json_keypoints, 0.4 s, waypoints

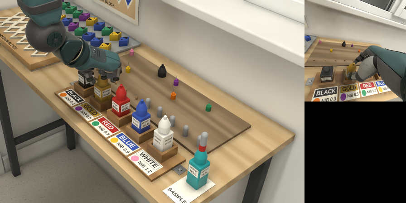R 562 103 88, 17 39 -90, 93 -36 1, 21, tips 14 22 125, 15 72 126, 7 43 71. Camera 208 -632 606, 46 67 -58, 84 -53 6
{"arm": {"points": [541.6, 55.2, 196.5, 542.6, 110.0, 87.8, 580.8, 95.2, 88.4], "thumb": [14.4, 21.8, 124.7], "index": [15.4, 72.3, 125.7], "middle": [6.7, 43.2, 71.3]}}

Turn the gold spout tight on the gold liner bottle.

{"arm": {"points": [560.0, 110.4, 208.1, 543.3, 99.5, 88.0, 582.7, 109.5, 88.5], "thumb": [14.7, 21.4, 124.4], "index": [15.4, 72.1, 125.7], "middle": [5.7, 43.3, 73.9]}}
